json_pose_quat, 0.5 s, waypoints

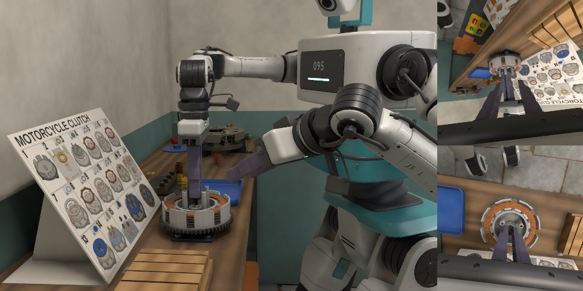R 468 36 912, 1 0 -100, 39 92 0, 10. L 415 216 997, 33 -80 -50, 92 38 0, 40. Base. Camera 657 900 1196, -27 -94 -20, -96 28 -2
{"right": {"position": [0.468, 0.036, 0.912], "rotation": [0.006, 0.197, 0.980, -0.001], "gripper": 0.010}, "left": {"position": [0.415, 0.216, 0.997], "rotation": [0.416, 0.481, 0.719, -0.279], "gripper": 0.040}, "base": [0.000, 0.000, 0.000]}

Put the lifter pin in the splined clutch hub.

{"right": {"position": [0.468, 0.036, 0.905], "rotation": [0.000, 0.192, 0.981, -0.001], "gripper": 0.000}, "left": {"position": [0.415, 0.215, 0.997]}}
